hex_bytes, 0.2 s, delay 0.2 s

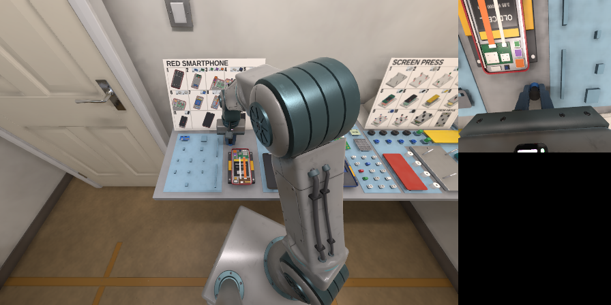R 6 538 436, 0 100 0, -100 0 0, 19. Base. Head 26 55. Camera 552, 0 82 57, 100 0 0

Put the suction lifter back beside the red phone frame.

7FD8077E0800800800ACA800800800800800
